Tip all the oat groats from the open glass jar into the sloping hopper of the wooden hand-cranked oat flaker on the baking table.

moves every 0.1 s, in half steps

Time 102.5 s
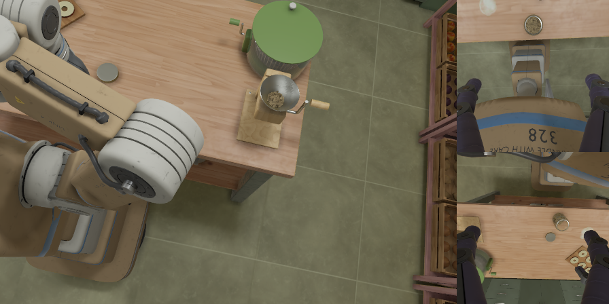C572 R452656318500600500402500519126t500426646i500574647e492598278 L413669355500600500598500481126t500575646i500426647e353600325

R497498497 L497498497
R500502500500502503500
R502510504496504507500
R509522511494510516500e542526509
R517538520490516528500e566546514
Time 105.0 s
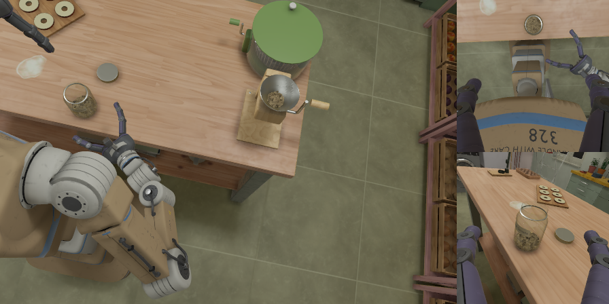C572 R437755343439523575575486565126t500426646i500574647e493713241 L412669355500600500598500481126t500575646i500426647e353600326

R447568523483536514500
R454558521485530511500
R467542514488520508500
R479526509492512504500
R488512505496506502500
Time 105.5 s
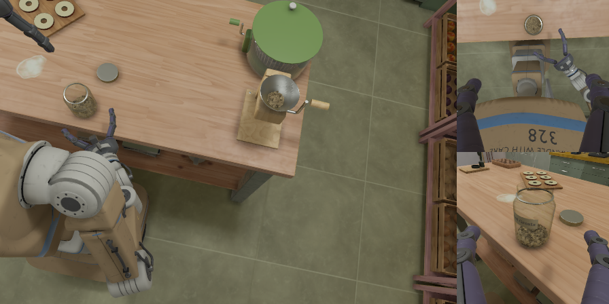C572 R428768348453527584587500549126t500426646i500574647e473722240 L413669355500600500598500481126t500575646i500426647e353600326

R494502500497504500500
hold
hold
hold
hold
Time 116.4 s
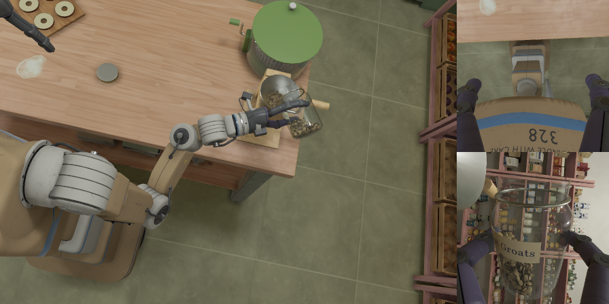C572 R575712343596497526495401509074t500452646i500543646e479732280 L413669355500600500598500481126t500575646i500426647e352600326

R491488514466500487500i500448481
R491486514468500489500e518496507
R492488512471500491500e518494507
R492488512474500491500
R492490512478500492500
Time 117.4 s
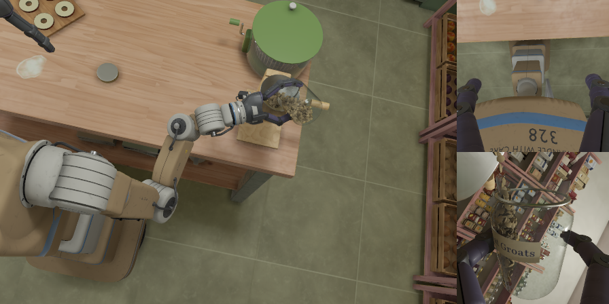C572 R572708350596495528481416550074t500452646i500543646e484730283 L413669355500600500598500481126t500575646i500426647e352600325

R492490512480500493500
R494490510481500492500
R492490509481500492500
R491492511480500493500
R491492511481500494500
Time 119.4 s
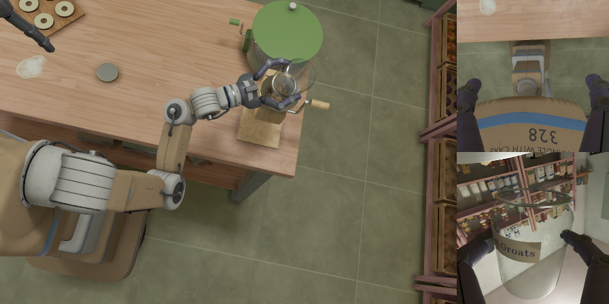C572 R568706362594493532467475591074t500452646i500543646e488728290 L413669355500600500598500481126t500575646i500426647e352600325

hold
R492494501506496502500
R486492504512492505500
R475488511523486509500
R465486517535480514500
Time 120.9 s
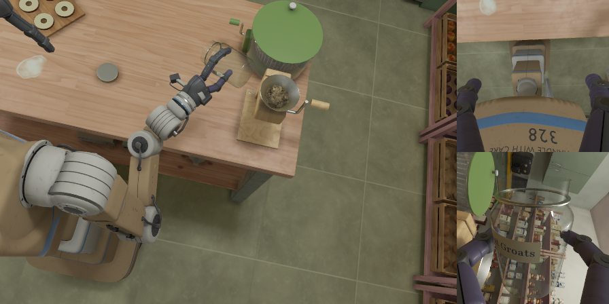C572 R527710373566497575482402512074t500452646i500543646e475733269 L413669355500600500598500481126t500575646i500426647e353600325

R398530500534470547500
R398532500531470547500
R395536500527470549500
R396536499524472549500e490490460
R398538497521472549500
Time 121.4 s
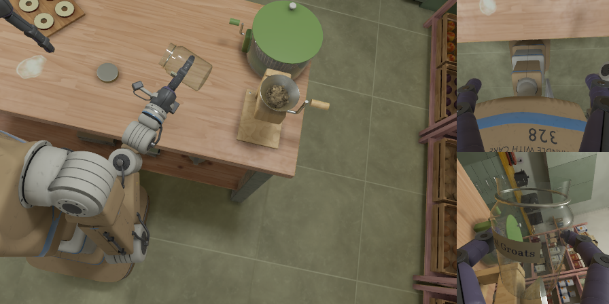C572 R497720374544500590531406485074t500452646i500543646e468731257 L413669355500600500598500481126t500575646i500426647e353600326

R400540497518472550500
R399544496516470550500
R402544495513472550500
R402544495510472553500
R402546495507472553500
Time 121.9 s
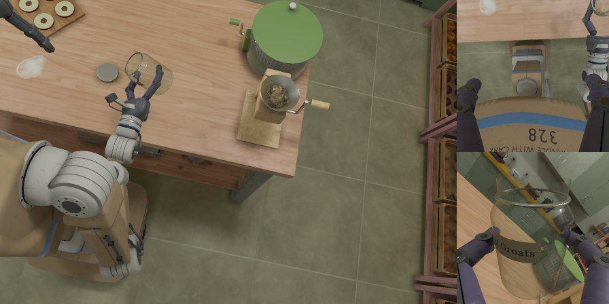C572 R471733374519503598574433488074t500452646i500543646e466729250 L413669355500600500598500481126t500575646i500426647e353600326

R403548494504470554500
R407550492503472552500
R407552492500470552500
R407552492497470550500
R410556492494468545500
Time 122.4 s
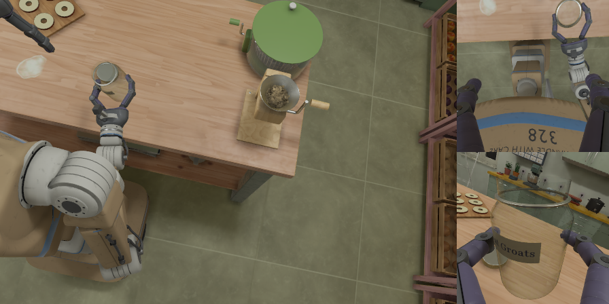C572 R445747372490505599596475511074t500452646i500543646e466728249 L413669355500600500598500481126t500575646i500426647e353600326

R413560492493466539500
R416562491491466532500
R417566493491464526500
R424568494493466515500
R431570494495468509500
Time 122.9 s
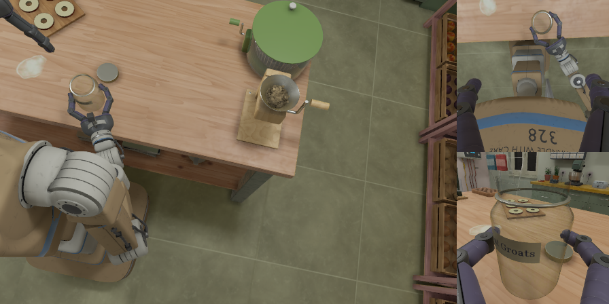C572 R426763370462505592593498538074t500452646i500543646e468731258 L413669355500600500598500481126t500575646i500426647e353600326

R447564495497476503500
R463554495500486500500
R477542496
R486528498498498499500
R493516499
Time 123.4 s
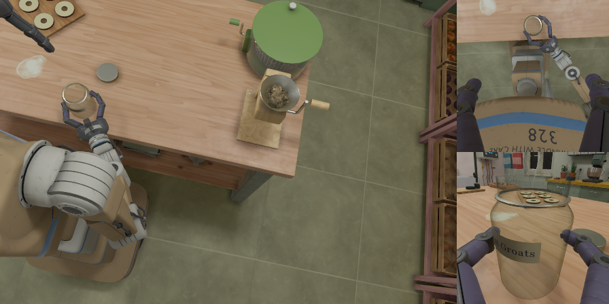C572 R417777370452505587588500548074t500452646i500543646e466734268 L413669355500600500598500481126t500575646i500426647e353600325

R498506499
R498502499
R498502499
hold
hold
R498498499500500500500
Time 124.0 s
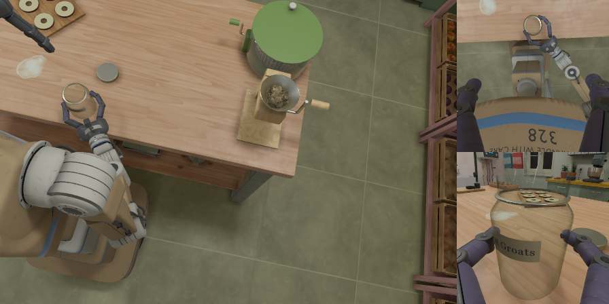C572 R416778370451505587587501549074t500452646i500543646e466734268 L413669355500600500598500481126t500575646i500426647e353600326

hold
hold
hold
hold
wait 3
Rt500526497i500461490
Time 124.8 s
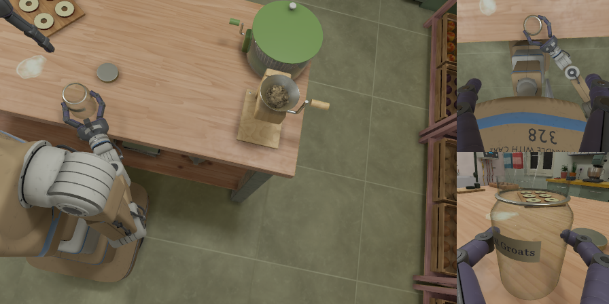C572 R416778370452505587587500549074t500452646i500543646e466734268 L413669355500600500598500481126t500575646i500426647e353600326

Rt500508500i500488499
Rt500499500i500501500
Rt500497500i500503500
Rt500495500i500506500
Rt500487500i500515500
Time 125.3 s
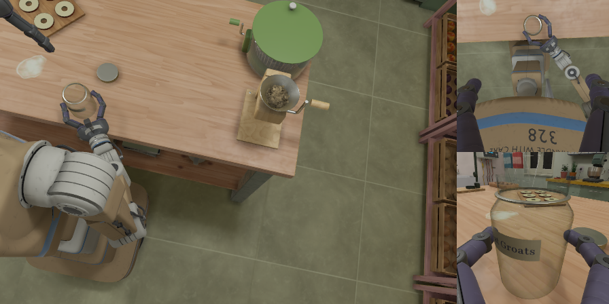C572 R416778370452505587587500549085t500447646i500548647e466734268 L413669355500600500598500481126t500575646i500426647e353600326

Rt500490500i500513500
Rt500496500i500508500
Ri500501500
Rt500502500
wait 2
R498496496t500493500i500507500
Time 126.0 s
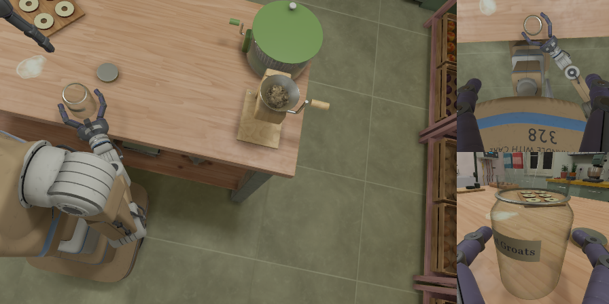C572 R416778370452505587587500549101t500441646i500558647e466734268 L413669355500600500598500481126t500575646i500426647e353600326

R502498491t500488501i500516500
R507500482
R514496468t500494501
R523490454t500495500
R528484445
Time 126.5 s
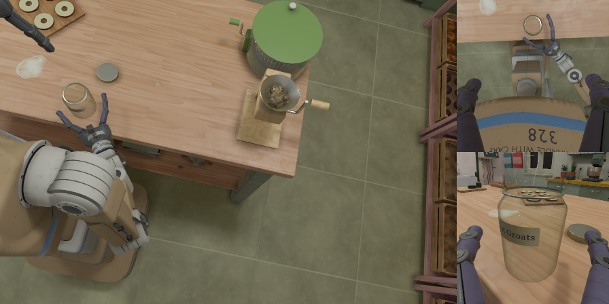C572 R420777364452506587587500548126t500427647i500574647e469733263 L413669355500600500598500481126t500575646i500426647e353600325

R529476441500500500500t500498499
R529468441
R528462445
R523460451
R518462463
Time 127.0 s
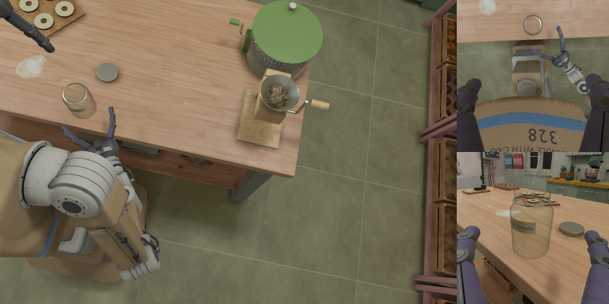C572 R428770349452506587587501549126t500425646i500574647e477725248 L413669355500600500598500481126t500575646i500426647e353600326

R511472475
R504480485
R501490493
hold
hold
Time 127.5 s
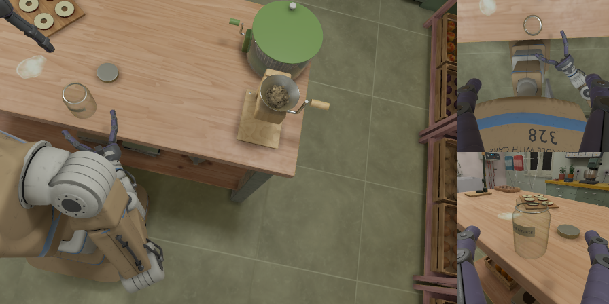C572 R430766346452506587587501549126t500425646i500574647e479722244 L413669355500600500598500481126t500575646i500426647e353600326

hold
hold
hold
hold
hold
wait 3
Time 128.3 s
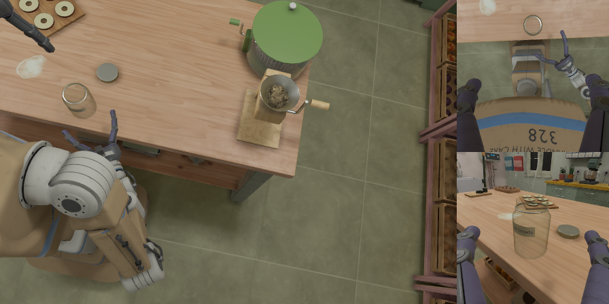C572 R430766346452506587587501548126t500425646i500574647e479722244 L413669355500600500598500481126t500575646i500426647e353600326

hold
hold
hold
hold
hold
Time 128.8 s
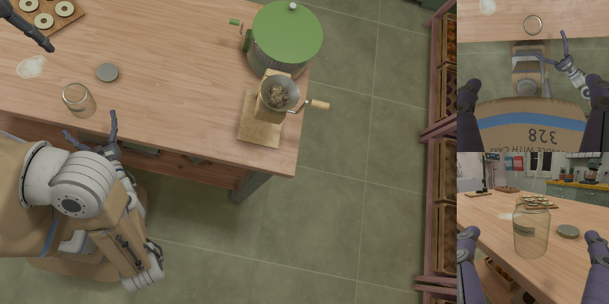C572 R430766346452506587587501548126t500425646i500574647e479722244 L413669355500600500598500481126t500575646i500426647e353600326

done
